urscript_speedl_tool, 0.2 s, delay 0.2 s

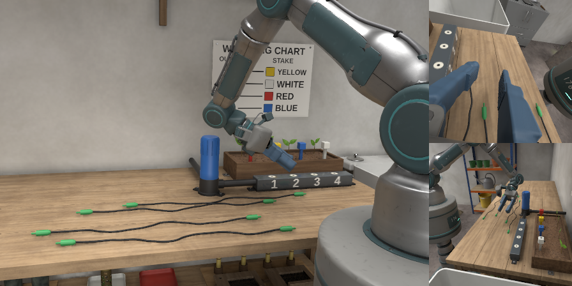R 220 283 1018, 82 57 -10, -10 -3 -99, 42. Base. Camera 405, 1 22 98, 100 -3 0

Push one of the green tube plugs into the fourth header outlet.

speedl(in_tool([-0.119, 0.000, -0.035, 0.47, 0.45, -0.27]), a=5)
rq_move(135)
set_base([0.000, 0.000, 0.00])
